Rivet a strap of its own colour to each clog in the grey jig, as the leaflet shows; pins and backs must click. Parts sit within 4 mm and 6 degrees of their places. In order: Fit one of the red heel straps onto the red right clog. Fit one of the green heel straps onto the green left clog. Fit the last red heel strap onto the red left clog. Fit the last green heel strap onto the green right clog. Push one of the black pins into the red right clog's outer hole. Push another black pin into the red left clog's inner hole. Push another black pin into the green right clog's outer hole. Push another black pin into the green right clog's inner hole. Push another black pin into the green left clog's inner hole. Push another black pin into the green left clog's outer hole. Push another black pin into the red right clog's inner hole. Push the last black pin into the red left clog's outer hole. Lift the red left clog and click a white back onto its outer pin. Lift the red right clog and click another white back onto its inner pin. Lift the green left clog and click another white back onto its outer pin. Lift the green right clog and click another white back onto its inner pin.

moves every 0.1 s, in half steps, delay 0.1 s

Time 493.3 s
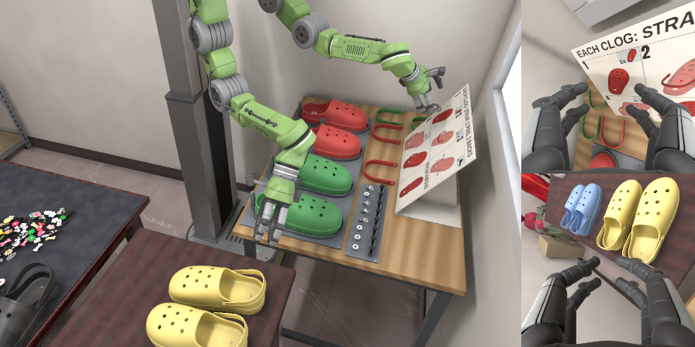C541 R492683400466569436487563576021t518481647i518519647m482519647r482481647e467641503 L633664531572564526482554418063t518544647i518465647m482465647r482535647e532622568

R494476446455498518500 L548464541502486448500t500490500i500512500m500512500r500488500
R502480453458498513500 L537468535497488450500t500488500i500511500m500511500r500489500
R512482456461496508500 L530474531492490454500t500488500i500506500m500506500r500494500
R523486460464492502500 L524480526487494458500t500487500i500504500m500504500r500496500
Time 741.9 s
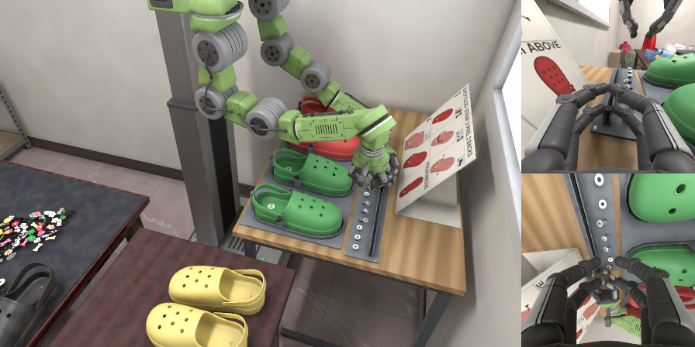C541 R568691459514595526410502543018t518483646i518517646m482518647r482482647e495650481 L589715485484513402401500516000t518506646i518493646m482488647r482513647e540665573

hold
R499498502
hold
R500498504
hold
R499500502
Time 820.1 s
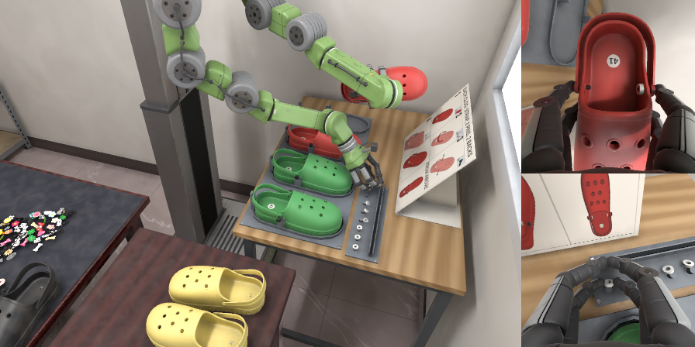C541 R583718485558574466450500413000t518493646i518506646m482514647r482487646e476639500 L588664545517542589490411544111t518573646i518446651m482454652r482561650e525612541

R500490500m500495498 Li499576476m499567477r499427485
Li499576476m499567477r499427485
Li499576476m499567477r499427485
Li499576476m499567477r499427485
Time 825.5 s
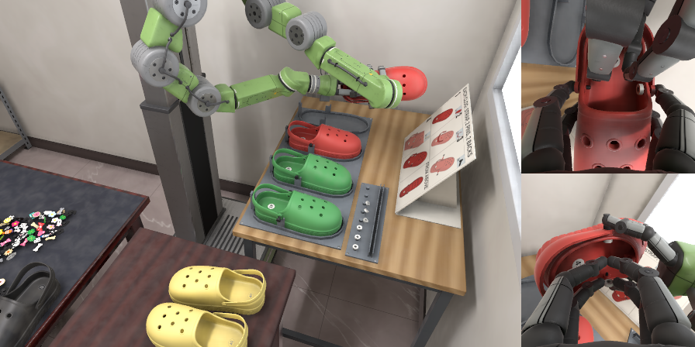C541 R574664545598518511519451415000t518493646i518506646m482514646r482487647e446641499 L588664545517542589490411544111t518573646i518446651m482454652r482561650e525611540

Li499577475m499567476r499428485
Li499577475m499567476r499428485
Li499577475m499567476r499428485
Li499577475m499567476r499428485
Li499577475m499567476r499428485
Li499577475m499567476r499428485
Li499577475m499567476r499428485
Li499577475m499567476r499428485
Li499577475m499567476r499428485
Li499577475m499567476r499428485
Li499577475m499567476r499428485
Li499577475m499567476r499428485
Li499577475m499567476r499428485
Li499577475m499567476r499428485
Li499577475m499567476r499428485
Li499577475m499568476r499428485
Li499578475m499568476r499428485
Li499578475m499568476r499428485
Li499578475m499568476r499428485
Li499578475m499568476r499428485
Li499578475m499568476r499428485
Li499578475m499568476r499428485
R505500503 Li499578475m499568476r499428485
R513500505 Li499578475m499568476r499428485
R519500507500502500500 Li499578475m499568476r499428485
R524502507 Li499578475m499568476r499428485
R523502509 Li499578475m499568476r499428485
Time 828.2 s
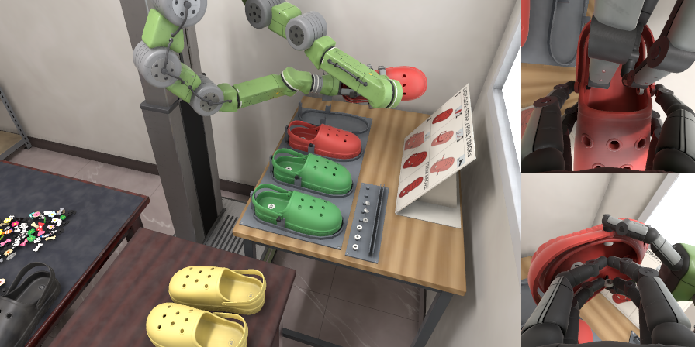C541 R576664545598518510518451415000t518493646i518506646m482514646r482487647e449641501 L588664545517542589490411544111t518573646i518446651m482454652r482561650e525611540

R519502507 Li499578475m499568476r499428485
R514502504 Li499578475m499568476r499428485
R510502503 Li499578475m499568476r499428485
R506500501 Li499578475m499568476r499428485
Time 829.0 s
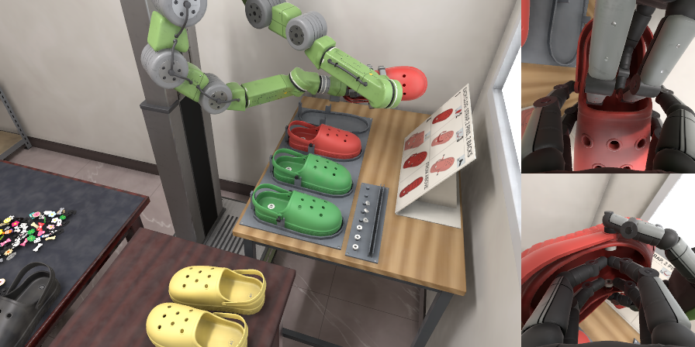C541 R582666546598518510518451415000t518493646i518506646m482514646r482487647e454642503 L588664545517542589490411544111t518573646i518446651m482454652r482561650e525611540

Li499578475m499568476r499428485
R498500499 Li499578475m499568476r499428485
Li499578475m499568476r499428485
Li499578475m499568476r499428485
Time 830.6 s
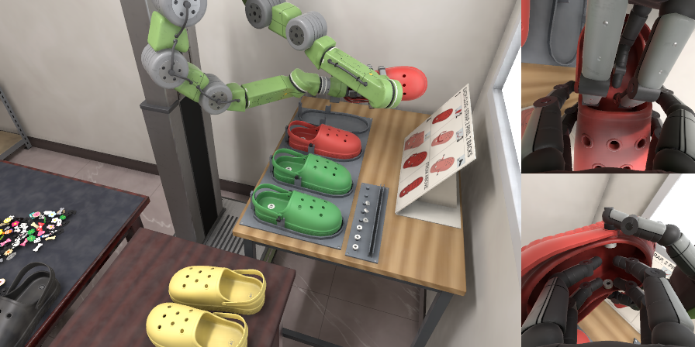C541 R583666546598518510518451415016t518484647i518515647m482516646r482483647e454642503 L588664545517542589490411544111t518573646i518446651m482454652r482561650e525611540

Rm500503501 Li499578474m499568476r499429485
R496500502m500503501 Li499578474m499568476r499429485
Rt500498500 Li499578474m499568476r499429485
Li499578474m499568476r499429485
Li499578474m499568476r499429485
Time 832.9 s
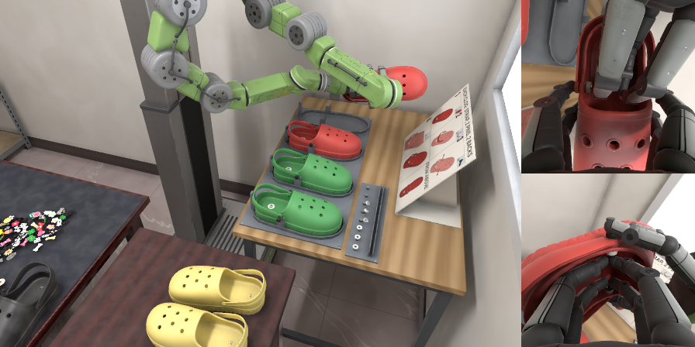C541 R583664548598518510518451415000t518494647i518508647m482507648r482493647e455641504 L588664545517542589490411544111t518573646i518446651m482454652r482561650e525611540

R499506497m500493497 Li499578474m498568476r498429485
R500508496t500508497i500489496m500488495r500512495 L496494502i498578474m498568476r498429485e498506503
R500506493t500504498i500494498m500494497r500506497 L497490505i498578474m498568476r498429485e496512507
R497508494r500506498 L497490505i498578474m498568476r498429485e496512507
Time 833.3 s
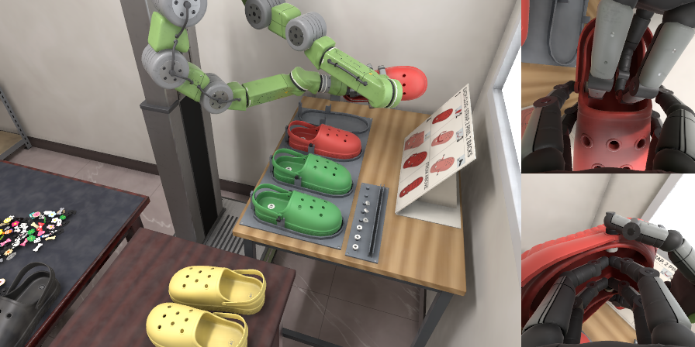C541 R583665547598518510518451415000t518495646i518507646m482505647r482494647e455642504 L587664545517542589490411544111t518573646i518446651m482454652r482561650e525612541

R497510494i500495498e500502500 L499486506i498578474m498569476r498429485e497510505
R495516493m500496498r500505498e501496498 L499486506i498579474m498569476r498429485
R496518491r500504498e501498498 L500482507i498579474m498570475r498430485
R495522488t500503499m500497499r500503498e499504497 L502482508i498579475m498571475r498430485
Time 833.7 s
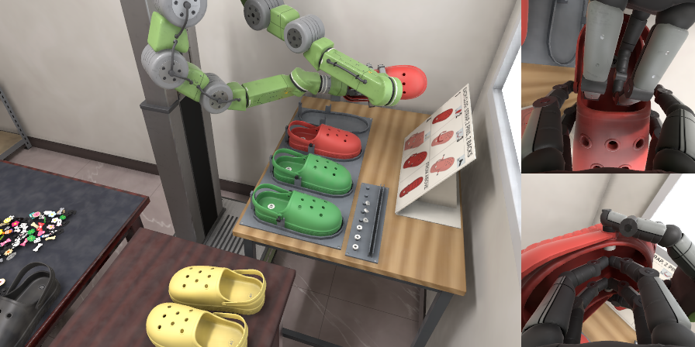C541 R583665547598517511518452414000t518495646i518507646m482504646r482494646e455642504 L587663546517543589490411545111t518571646i518444651m482452652r482559650e524614542

R494526487m500498498e498508496 L502480508t501442500i500574479m500566478r500425481
R494530487r500503498e498508496 L501478510t501442500
R492532486t500503498m500498498r500503498 L501476510r500427480
R492532486i500496498m500498499 L504476509t501448497i500580481
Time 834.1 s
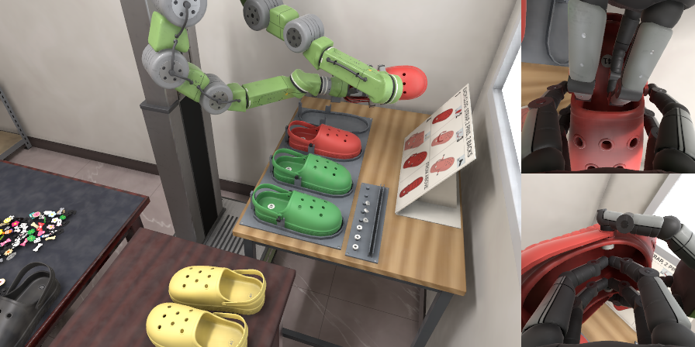C541 R583666546598517511518452414000t518494647i518507646m482505645r482494646e455642503 L587662546517543589489411545110t518562649i518436649m482444651r482551651e523614543

R490534485r500502499 L504474509t500450497i500582483r500433479
R490538485m500498499 L504474509i500583484m500576481
R489540482m500498499 L504474509m500577482
Rm500498499r500501499 L504474509t501454495i500585485m500578482
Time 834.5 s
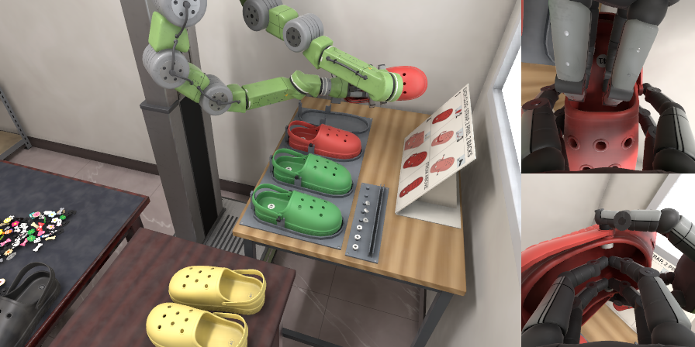C541 R583666546598516511517452414000t518494646i518507646m482506645r482494645e454643503 L587661547516543589489411545110t518555651i518429646m482438649r482544652e523614543

Li500586486
Lm500580483
Rm500499499
Li500587487
hold
R490530490r500501500
R492522493t500502499
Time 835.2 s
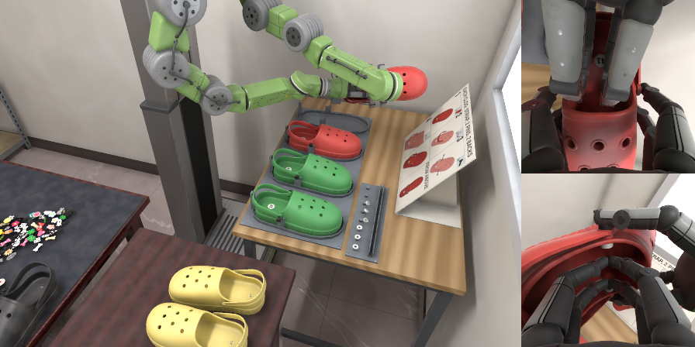C541 R583666546598516511517452414000t518494646i518507646m482506645r482494645e454643503 L587660547516543589489411545110t518553651i518427645m482436648r482542652e523614543

R495512497
R495502501
R493494505
R492488507 Lr500439478
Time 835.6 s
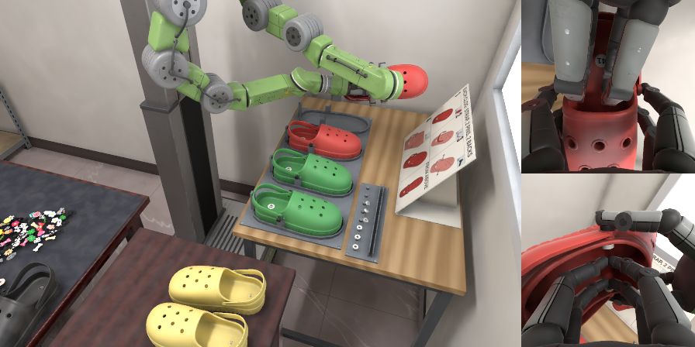C541 R584664547598517510518451415000t518494646i518507646m482507645r482494645e455642504 L588659547517542589490411544110t518554651i518428646m482436648r482543652e523614544

R485488503
R477488500 Li500585487m500578484
R465488496i500497499 Li500584487m500577484r500437478
R452492491r500500499 L497498501t501454495i500583487m500576484
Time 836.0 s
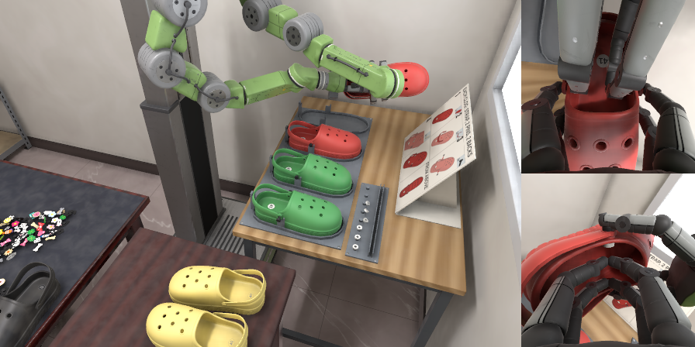C541 R580662547598518510518451415000t518494646i518507646m482507645r482493645e453640503 L588658548517542589490411544110t518556650i518430647m482438649r482545652e523613544

R438492487 Lt501453495
R427492483r500501499
R425496478500502500500t500499499i500500499m500502500r500498500
R430506469501504503500t500491500i500508500m500510501r500491501
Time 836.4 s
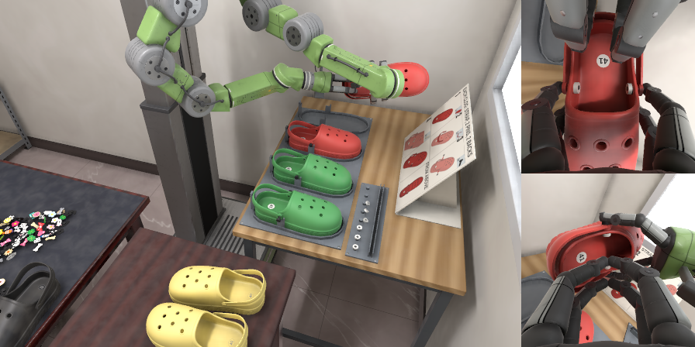C541 R567660544598519510518451415000t518494646i518507646m482507645r482492645e442640497 L588658548517542589490411544110t518556650i518430647m482438649r482545652e523613544

R448522454504508509500t500486501i500513501m500516502r500485502
R470540436506512513500t500488501 L498500503
R491556419510518519500m500508501r500493501 L492512521493500508500
R508570406512524523500i500503500m500502500 L484530544483500518500i500582487
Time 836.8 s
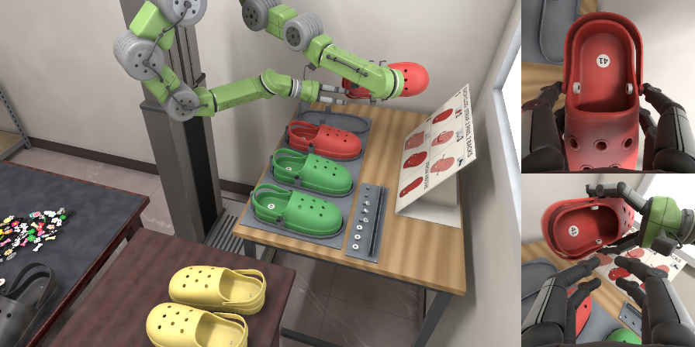C541 R558667532596526504516456412021t518481647i518518647m482520647r482479647e432639490 L588658548517542589490411544110t518556650i518430647m482438649r482545652e523614544

R516572396513528526500m500499500r500501500e504502509 L473544563473500526500e476528562
R518568393513532526500t500501500 L464550574468500532500
R517562387516534525500i500499500 L456554581464500535500
R518560381518536524500m500499500r500501500 L448558583460500537500
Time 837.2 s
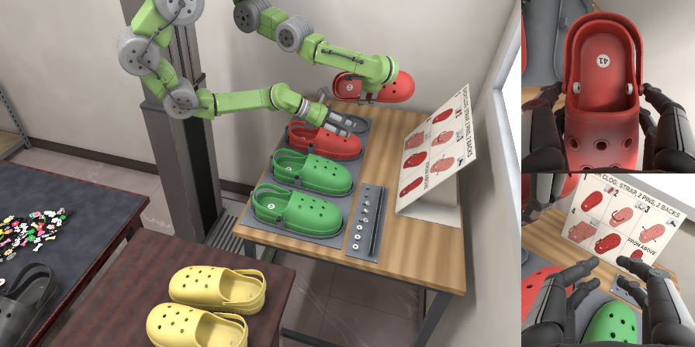C541 R561683508589544489504467406023t518480647i518520647m482521647r482479647e432639493 L582668561506563578508422562110t518556650i518430647m482438649r482545652e518619556

R517552378519538523500m500499500r500501500 L444556581457500538500
R515548375520540521500 L443556578456500537500r500436477
R511546373521540516500m500499500r500501500 L443558578455498534500m500575484
R508546371522538515500m500499500r500501500 L447556576455498530500i500582488
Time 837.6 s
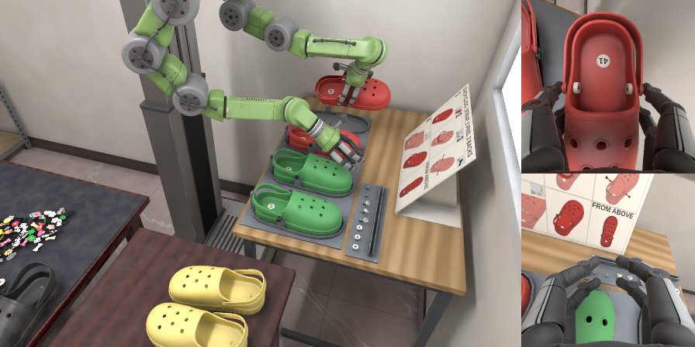C541 R564695482576560474482481403022t518481647i518519647m482520646r482480647e440638497 L569682578487583553526451583110t518556650i518430647m482439649r482545652e508626574

R503546370523534513500 L455550566460500525500
R501546374522532510500 L466544554467500520500i500581488
R500546384518528508500 L477532540476500514500
R499542402515524506500 L485522526484500507500
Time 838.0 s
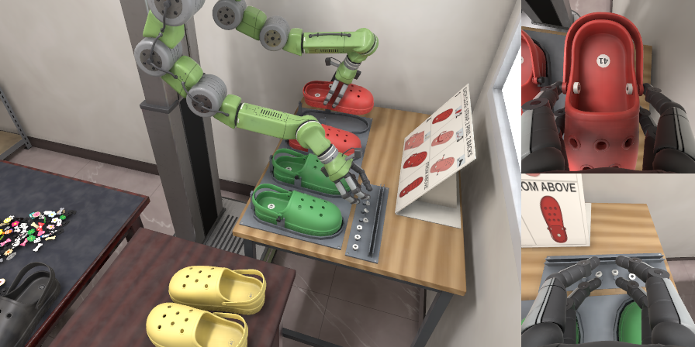C541 R565705455563570468461494408022t518481647i518519647m482519646r482481646e452639494 L560693590471591528532481593110t518556650i518430647m482439649r482545652e503630584

R497530429511516504500 L492508514494500503500
R496518454508510502500
R498508476 L497498501500500500500
R498502492500502500500
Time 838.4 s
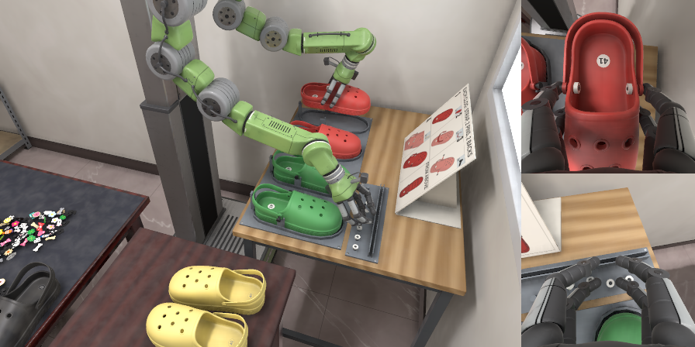C541 R565712441558575468451500413022t518481647i518519647m482519646r482481646e461639489 L559695592469592523532487594110t518556650i518430647m482439649r482545652e502631587

hold
Lt501452495
hold
hold
L500500500502502501500
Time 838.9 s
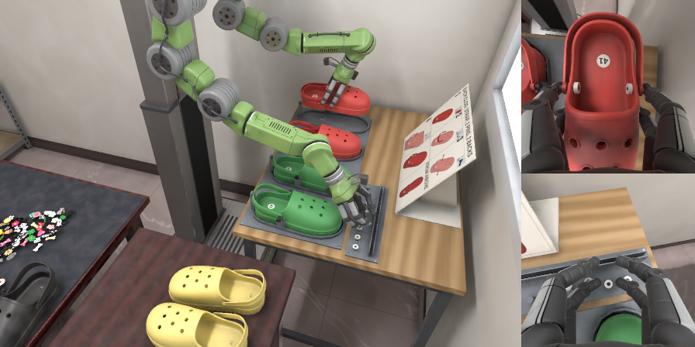C541 R565712441558575467451500413022t518481647i518519647m482519646r482481646e461639489 L559695592469592523532487594110t518556650i518430647m482439649r482545652e502631587

L500506500503504502500m500575485
L500510500
L498514499
L498520499i500580489m500574485
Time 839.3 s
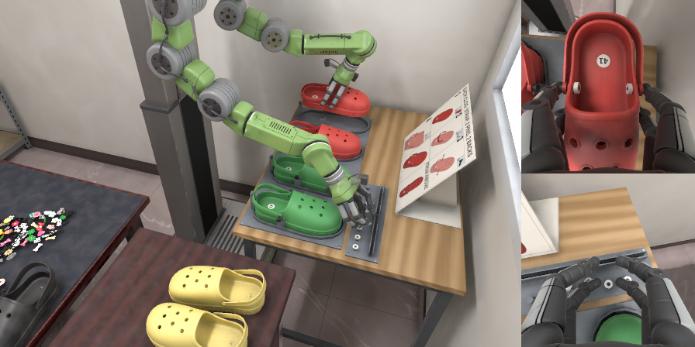C541 R565712441558575467451500413022t518481647i518519647m482519646r482481646e461639489 L559696593468591525534486593110t518556650i518430647m482439649r482545652e503632586

L497524501
L497522501
L497516501
L497508501
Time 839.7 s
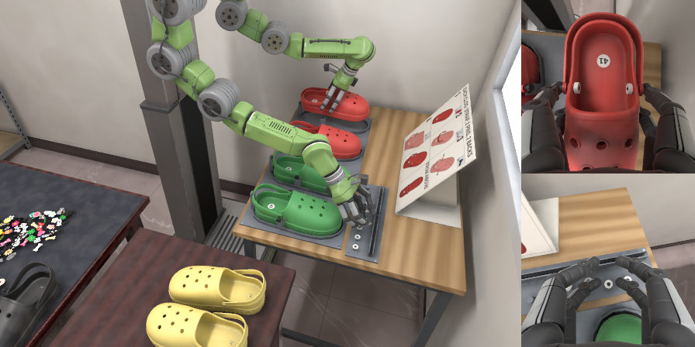C541 R565712441558575467451500413022t518481647i518519647m482519646r482481646e461639489 L559701593468591525534486593110t518556650i518430647m482439649r482545652e503634586

L496504500
L495500497
L494498494
L496498495
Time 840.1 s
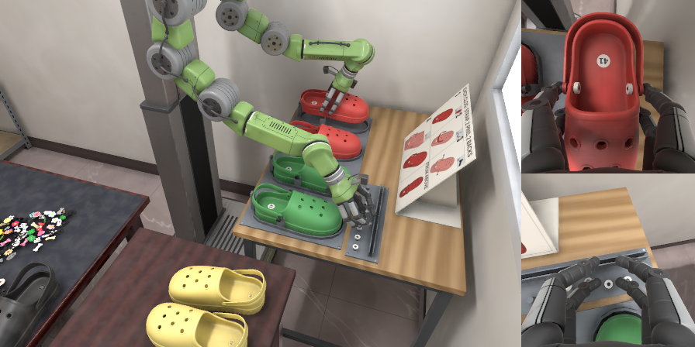C541 R565712441558575467451500413022t518481647i518519647m482519646r482481646e461639489 L559703592468591525534486593110t518556650i518430647m482439649r482545652e503635586

L497500498i500579489r500435477
L498502499496500500500t501451495
L498504499494500503500
L497506501492500502500
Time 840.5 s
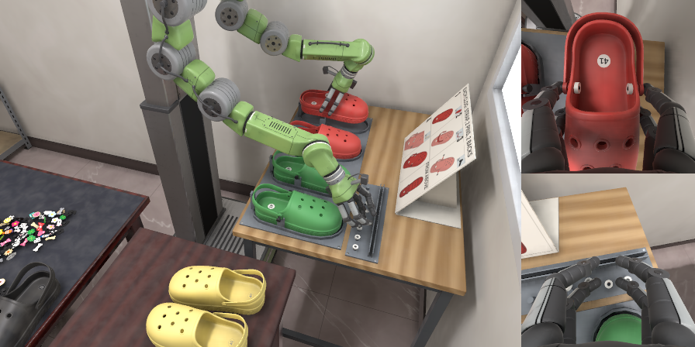C541 R565712441558575467451500413022t518481647i518519647m482519646r482481646e461639489 L559703592468592525534487593110t518557650i518431647m482439649r482546652e503635586

L499508502492500502500m499573485
L498510503491500504500
L498508503491500504500
L497504501i499578489
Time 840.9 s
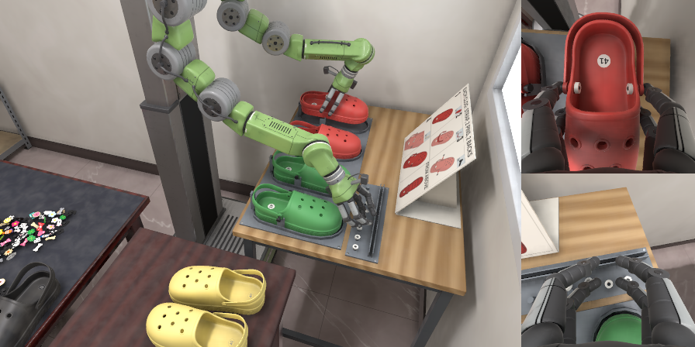C541 R565712441558575467451500413022t518481647i518519647m482519646r482481646e461639489 L559705593466592519534493594110t518557650i518431647m482439649r482546652e504635587

hold
Li499578489
Li499578489m499572485
Li499578489m499572485r499434477
L498502499m499572485r499434477
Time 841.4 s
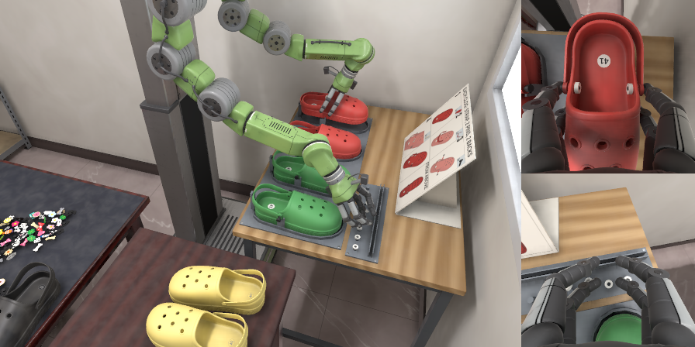C541 R565712441558575467451500413022t518481647i518519647m482519646r482481646e461639489 L559706593465592517534495594110t518557650i518431647m482439649r482546652e505635587

L499508502496500500500i499577489m499572485r499434477
L499514502494500499500i499577489m499572485r499434477
L501518503496500495500m499572485r499434477
L502520501497500494500m499572485r499434477
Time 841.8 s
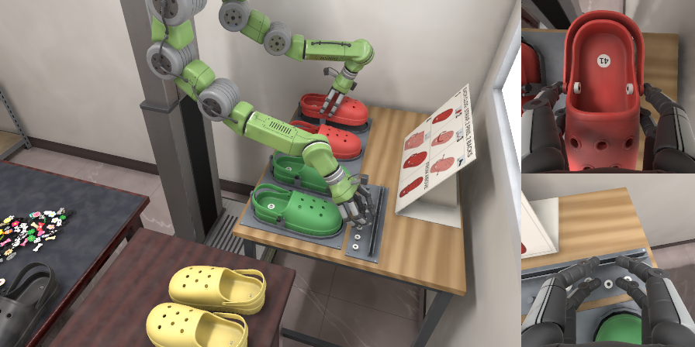C541 R565712441558575467451500413022t518481647i518519647m482519646r482481646e461639489 L559708593466593515534498594110t518557650i518431647m482439649r482546652e505636588

L500520500m499572485r499434477
L500518500m499572485r499434477
L500518500499500497500t501450495i499577490r499434477
L500516500i499577490r499434477
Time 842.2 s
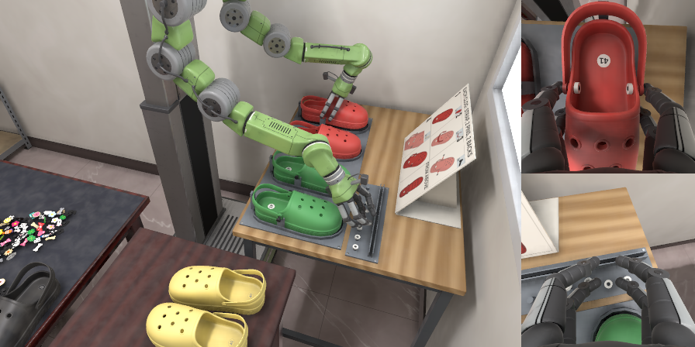C541 R565712441558575467451500413022t518481647i518519647m482519646r482481646e461639489 L560712593467594514534498594110t518557650i518431647m482439649r482546652e505638588

L500512500500500500500i499577490m499572486r499434477
L498508499501500503500i499577490m499572486r499434477
L498504499502500504500i499577490m499572486r499434477
L498504499501500503500t501468500i499552501m499550497r499454491
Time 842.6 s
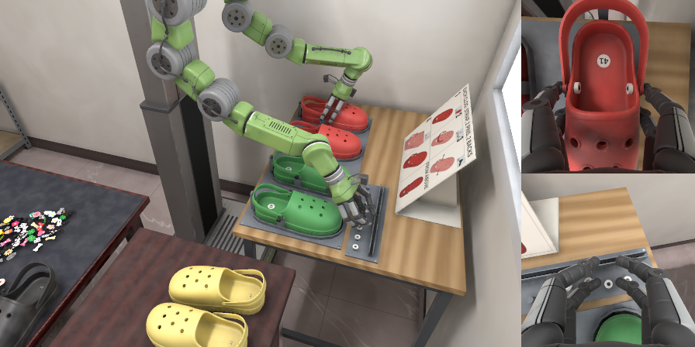C541 R565712441558575467451500413022t518481647i518519647m482519646r482481646e461639489 L560715593466593515534498594110t518557651i518431647m482439649r482546652e506638588

L499502502499500502500t500492501i500512503m500512502r500489500
L497500501t500501500i500499500m500499500r500501500
Lt500501500i500498500m500499500
Lt500501500i500498501m500498501r500501501
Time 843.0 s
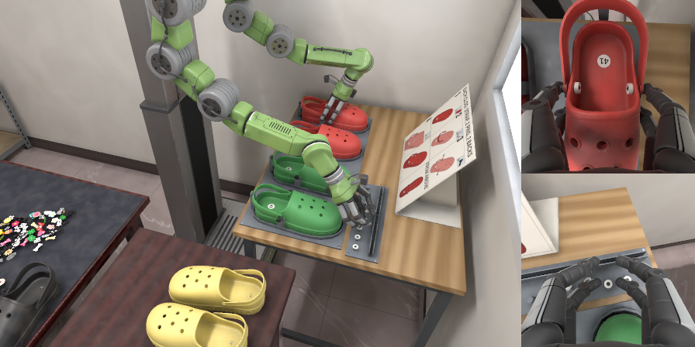C541 R565712441558575467451500413022t518481647i518519647m482519646r482481646e461639489 L560715593465592515534498594115t518559650i518428646m482437649r482548652e507638588

Lt500501501i500499501m500498501r500501502
Lt500510499i500496498m500492498r500513499
Lt501517496i500492496m500486495r500522495
Lt501515495i500492495m500486494r500522493
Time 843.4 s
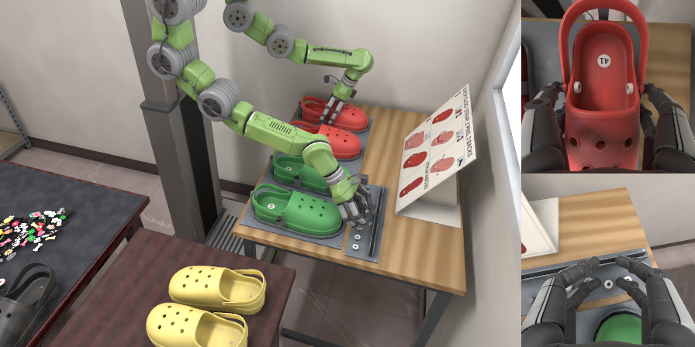C541 R565712441558575467451500413022t518481647i518519647m482519646r482481646e461639489 L560715593465592515534498594125t518565650i518425646m482432649r482555653e507638588

Lt501507496i500496497m500492496
Li500501500m500499499r500508496
Li500504502m500502501r500504498
Li500505503r500503499
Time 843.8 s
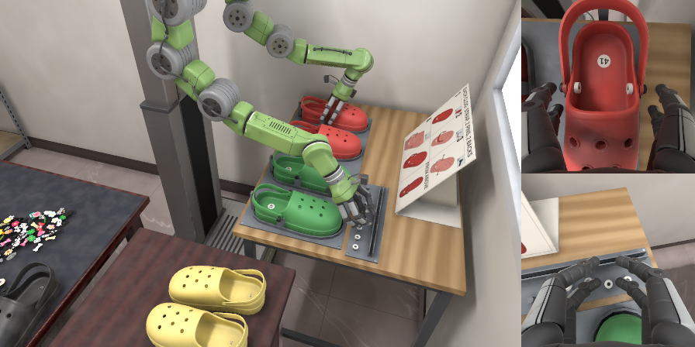C541 R565712441558575467451500413022t518481647i518519647m482519646r482481646e461639489 L560715593465592515534498594126t519576646i518420643m482422644r482573646e507638588

hold
hold
R499506502
R499516502
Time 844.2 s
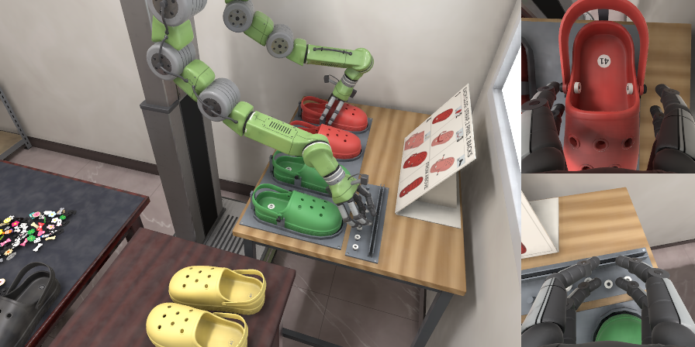C541 R565712441558575467451500413022t518481647i518519647m482519646r482481646e461639489 L560715593465592515534498594126t519576645i518424645m482424645r482576646e507638588

R499522502
R499524502
R499522502
R499516502
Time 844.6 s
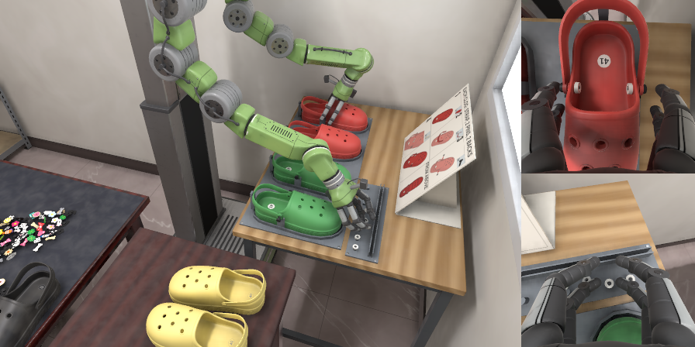C541 R565717441558575467451500413022t518481647i518519647m482519646r482481646e463640488 L560715593465592515534498594126t519576645i518424645m482424645r482576646e507638588

R497510501
R497506501
hold
hold
